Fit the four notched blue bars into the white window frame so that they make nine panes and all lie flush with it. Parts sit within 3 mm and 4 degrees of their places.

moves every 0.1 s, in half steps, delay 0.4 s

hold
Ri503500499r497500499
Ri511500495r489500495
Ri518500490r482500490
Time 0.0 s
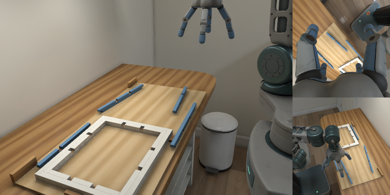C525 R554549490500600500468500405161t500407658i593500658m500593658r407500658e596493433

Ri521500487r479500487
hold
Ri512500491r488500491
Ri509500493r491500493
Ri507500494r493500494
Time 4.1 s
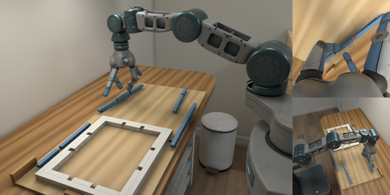C525 R473603496500600500415500552024t500479658i624500638m500521657r376500638e535535458

hold
hold
R502512498
R501522496
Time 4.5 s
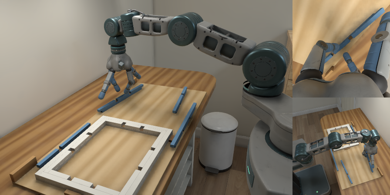C525 R471606496501600500417501556024t500479658i624500638m500521657r376500638e532538458

R501528496
R500528498
R500524500
R500518502
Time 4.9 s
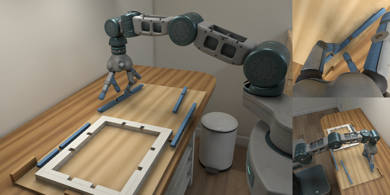C525 R471607496500600500417500556024t500479658i624500638m500521657r376500638e532538458

R500508500
hold
hold
R500500500
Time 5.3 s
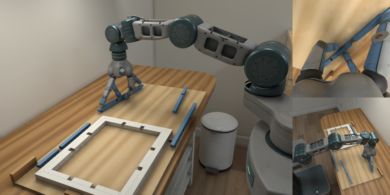C525 R471612496500600500417500556024t500479658i624500638m500521657r376500638e532540458

hold
Rt500506500m500495500
hold
Rt500506500m500495500
Rt500506500m500495500
Rt500506500m500495500
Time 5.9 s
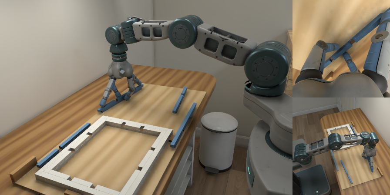C525 R471613495500600500417500556024t500479658i624500638m500521657r376500638e532540458

Rm500495500
Rt500511493i499500501m500483490r501500501
Rt500522484i496500504m500467475r504500504
Rt500530476i493500506m500457461r507500506
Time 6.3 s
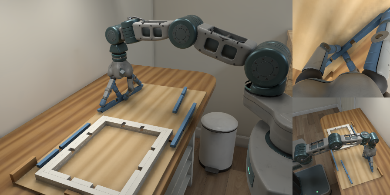C525 R471613495500600500417500556010t500487658i624500638m500515658r376500638e532540458

Rt500528479i493500506m500458464r507500506
R500494500i493500506r507500506
R500484500
R500470500i492500506r508500506
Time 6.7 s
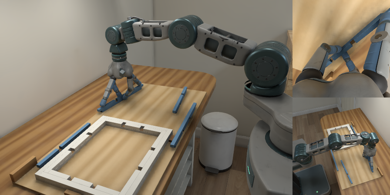C525 R471613495500600500417500556006t500489657i623500639m500514657r377500639e532540458

R500456500
R500456490
R496466468e507484484
R493478442500496500500
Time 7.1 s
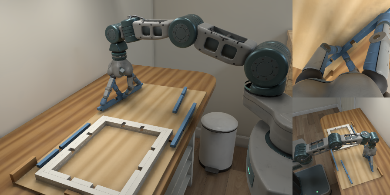C525 R471611495500600500417500556005t500489656i620500642m500513657r380500642e532540458

R493484418500494500500
R491488398500494500500
R489494386500494500500e513478449
R488498380500494500500
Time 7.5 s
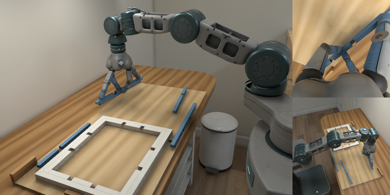C525 R471603491500600500417500556005t500489656i620500642m500513657r380500642e533536457

R488498380498492500500
R488498378498492500500
R488500380498492500500
R490500378500492498500e498492445
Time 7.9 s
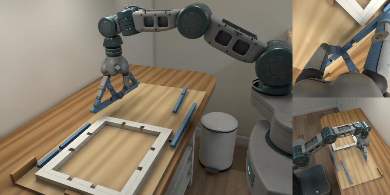C525 R469601473500600501415500552005t500489656i620500642m500513657r380500642e537530447

R488500378500492498500e496498446
R488500378498494500500t500527480i493500505m500458463r507500505
R488502380498494500500
R490504390500494500500
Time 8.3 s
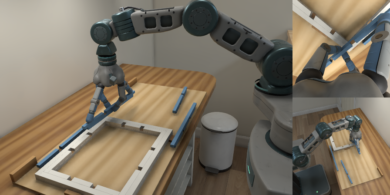C525 R467601445500600500412499547005t500489656i620500642m500513657r380500642e538526436

R491510404500494500500
R493518428498494500500
R496524454e490516481
R498522476
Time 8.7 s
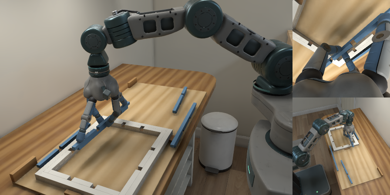C525 R465602419500600500410500543005t500489656i620500642m500513657r380500642e536525425

R500510490
hold
hold
hold
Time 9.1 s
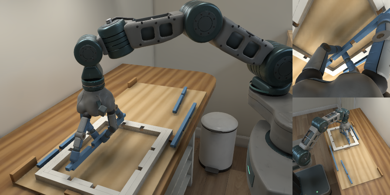C525 R464606406500600500408500540005t500489656i620500642m500513657r380500642e534526417

R500506502
R500514500500498500500
R500518498
R500514498
R502512498
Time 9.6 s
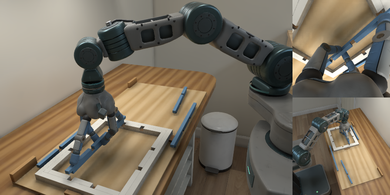C525 R464606405500600500408500540005t500489656i620500642m500513657r380500642e534527417

R502510500
R502510500
R502508502
R502508502
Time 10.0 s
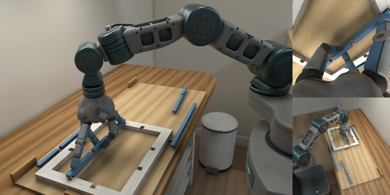C525 R464609405500600500408500539005t500489656i620500642m500513657r380500642e533528417

R500508502
R498508502t500526481m500458462
R498506500
R498504498
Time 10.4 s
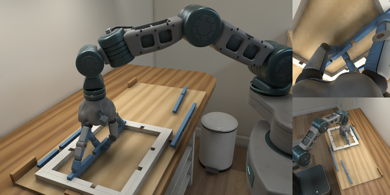C525 R464611405500600500408500539005t500489656i620500642m500513657r381500642e533528417

R500504498
R500506500
R500508500
R500508500
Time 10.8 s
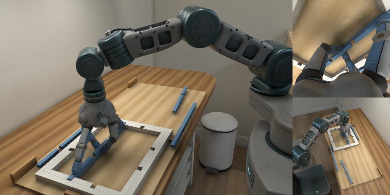C525 R464613405500600500408500539005t500489656i620500642m500513657r381500642e533529417

hold
hold
R500506500t500514492i497500503m500476484r503500503
R500504500t500500501i499500500m500500501r501500500
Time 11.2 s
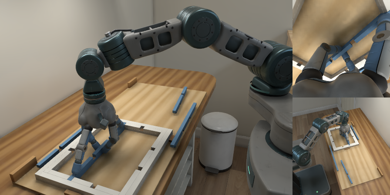C525 R464613405500600500408500539005t500489656i620500642m500513657r380500642e532529416

Rt500498500i499500500m500502500r501500500
R500502502t500496499i501500499m500504499r499500499
R500500502t500492499i500500501m500506499r500500501
R500496502t500492500i502500499m500507500r498500499
R500480500t500495501i502500498m500504501r498500498
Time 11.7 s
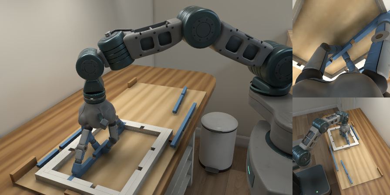C525 R464613405500600500408500539008t500488657i620500642m500515658r380500641e532529416

R500466500i503500497r497500498
R500462500i502500498
R502470500
R500482498
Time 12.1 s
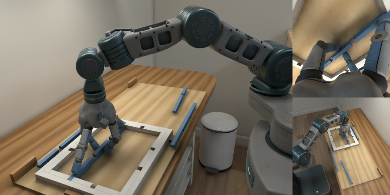C525 R464613405500600500408500539021t500480656i621500641m500520657r379500641e533529417

hold
R500500500
hold
hold
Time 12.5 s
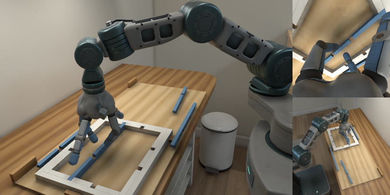C525 R464606405500600500408500539024t500479657i624500638m500522658r376500639e534526417

R485490505t500502499m500495498
R465480510t500512494i496500504m500480490r502500502
R444480516t500504498i499500500m500493497r500500499
R430486519t500512494i496500504m500481489r502500502
R417492523t500497502i501500499m500503502r499500499e427534499
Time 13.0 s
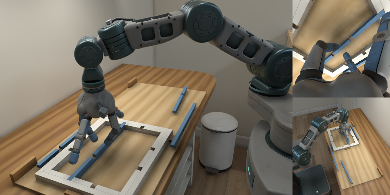C525 R464606405500600500408500539024t500479657i624500638m500522658r376500638e534526417

R413498526t500507496i499500501m500488493r502500502e420542496
R421506523502502502500t500492504i503500497m500512506r499500499e429542489
R436512518t500503499i500500499m500496499r501500500
R456516514t500493504i502500498m500510506r498500498
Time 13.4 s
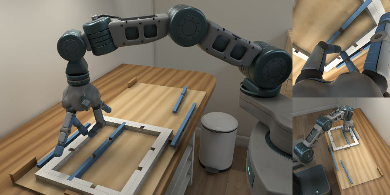C525 R451602409500600499408500539000t500489652i621500641m500505650r377500639e525528417

R472520511t500504498i498500502m500493497r502500501
R487514504t500496503i502500499m500509505r498500499
R496504501t500504499i498500502m500495498r501500501
R500498500500500500500t500496503i502500498m500509504r498500499
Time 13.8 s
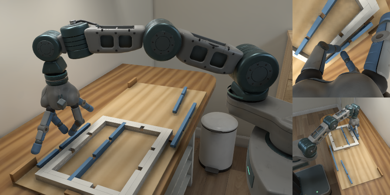C525 R436603413500600500408500540002t500487654i622500639m500508652r378500640e510537416

Rt500497502i501500499m500507503
R500500500
hold
hold
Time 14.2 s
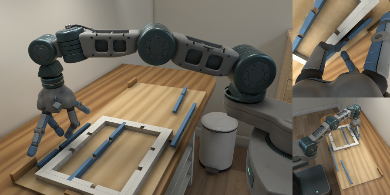C525 R434605414500600500408500540004t500486655i622500640m500509654r377500639e506539415

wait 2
R500500500
hold
R500506500
R500516500500498500500
R500522500
R500520500
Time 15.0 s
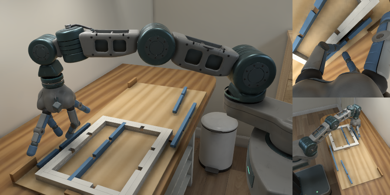C525 R434605414500600500408500540015t500483658i624500638m500517657r376500638e506539415

R498512502
R494504503
R492504503
R494510501
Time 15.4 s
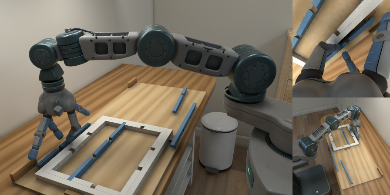C525 R434608414500600500408500539015t500483658i624500638m500517657r376500638e506540415

R496514503
R497514505
R494514503
R494508501
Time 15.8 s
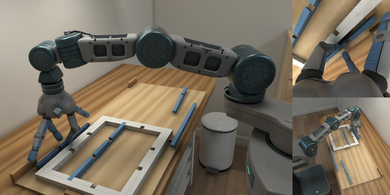C525 R433610414500600500408500539015t500483658i624500638m500517657r376500638e505541415

R494506501
hold
hold
hold
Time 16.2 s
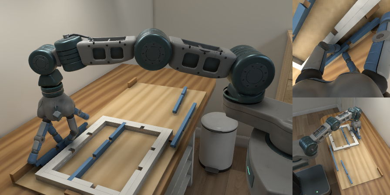C525 R432612415500600500408500539015t500483657i624500638m500517657r376500638e504543415

Rt500505500m500495500
hold
Rt500505500m500495500
Rt500505498m500494497
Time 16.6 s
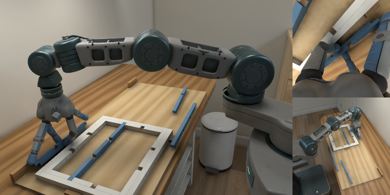C525 R431613415500600500408500539015t500483658i624500638m500517657r376500638e503543415

Rt500516490i496500503m500476485r503500502
Rt500526481i493500506m500462469r506500505
Rt500529478m500458463r507500506
R500488500i493500505r507500505
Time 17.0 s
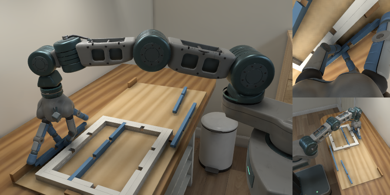C525 R431613415500600500408500539010t500486658i624500638m500514658r376500638e503543415

R500474500t500528480i493500505r507500505
R500456500r507500505
R502446500500498500500i493500505
R509454494500488500500e512484500
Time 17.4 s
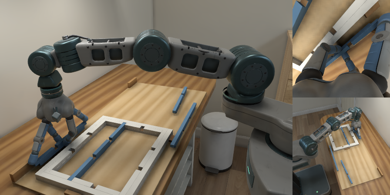C525 R431613415500600500408500539005t500488656i620500641m500512657r379500641e503543415

R520472486500476500500
R531484480500462500500
R542488472500450500500
R549492467500438500500
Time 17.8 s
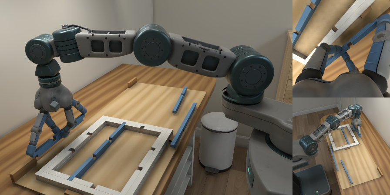C525 R431604415500600500407500538005t500488656i619500642m500512657r379500641e504540415

R555496466500432498500e549482499
R556498463500430498500
R556500463500430498500
R556500463500430500500
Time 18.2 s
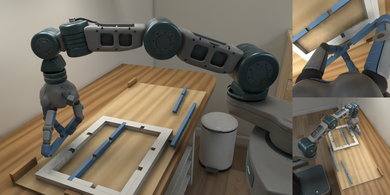C525 R438600410499600500400499508005t500488656i618500643m500512657r379500641e510535415

R556500463500430498500
R556500463500430498500
R554502464500432498500
R547510467500440500500
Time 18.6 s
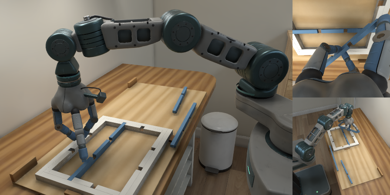C525 R449600403499600500406500465005t500488656i618500643m500512657r379500641e520531414

R540516472500450500500e533500490
R527524481500464498500
R518528489500478498500
R509522494
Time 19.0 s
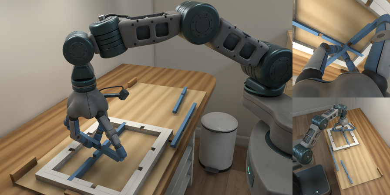C525 R462601395500600500440500420005t500488656i618500643m500512657r379500641e530526412

R504508499500498500500
hold
hold
R498502500498500500500
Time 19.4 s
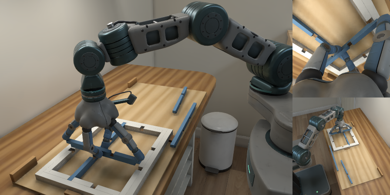C525 R467606391500600500460500408005t500488656i618500643m500512657r379500641e535526410

R498510500496500501500
R498520502494500501500
R500520500
R500514500i493500505m500458463
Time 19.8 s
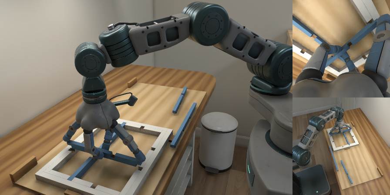C525 R467606391500600500460500408005t500488656i618500643m500512657r379500641e535526410

R500510498
R502508500
R504508501
R502508502
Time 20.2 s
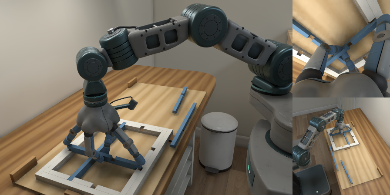C525 R467610391499600497461497408005t500488656i618500643m500512657r379500641e535527412

hold
R498504502
R496504501
R496506501
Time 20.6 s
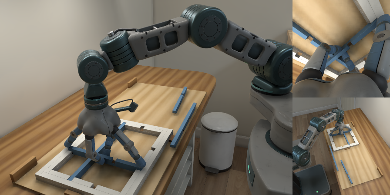C525 R467611391499600497460497408005t500488656i618500643m500512657r379500641e535528412

R498506498
R500508498
R502508498
R502508500
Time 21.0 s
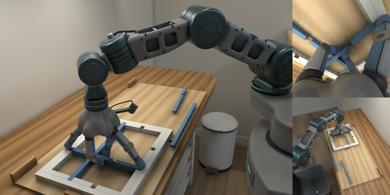C525 R467613391500600497461497408005t500488656i618500643m500512657r379500641e534529412

hold
R502508500
hold
hold
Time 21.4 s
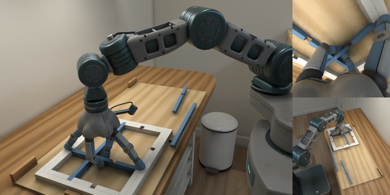C525 R467613391499600497460497408005t500488656i618500643m500512657r379500641e534529412

R502506500t500516491i496500503m500473482r504500503
R502504500t500502499i499500500m500497499r501500500
Rt500498500i499500500m500502500r500500501
R502502500t500496500i500500501m500504500
R502500500t500493499i499500501m500507499r499500500
R500496500t500493500i501500500m500507500r499500499
R500482500i505500496m500505500r498500498
R502464502t500498501i506500495
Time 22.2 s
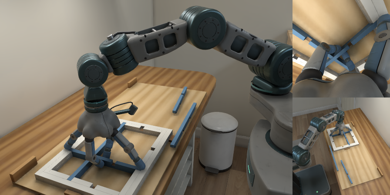C525 R467613391499600497461497408010t500486657i618500642m500515657r378500640e534529412

R513456516500508502500i504500497
R525458536500516500500e536478520
R539464558500526500500
R553474576500534500500
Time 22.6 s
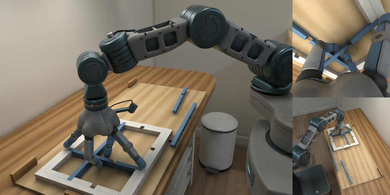C525 R467611391500600497461497408024t500479657i622500640m500521657r377500639e534528412

R563484588500540498500
R568492595500542498500
R569498597502544498500e567478532
R569500599502544498500e565484531
